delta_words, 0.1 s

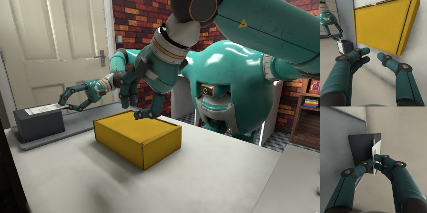R -341 171 598, -67 26 -69, -17 -97 -19, 0, tips 0 -7 145, 12 7 147, -12 7 146. L -58 114 364, -46 77 44, 56 64 -53, 16, tips 0 17 145, 12 -16 147, -12 -16 146. Base. Camera 252, 0 30 96, 100 2 0

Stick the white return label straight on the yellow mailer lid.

R right 0 tipaway 0t500511495i500489495m500492497 L right 0 open 1t500500500i500500500m500500500 B500500500
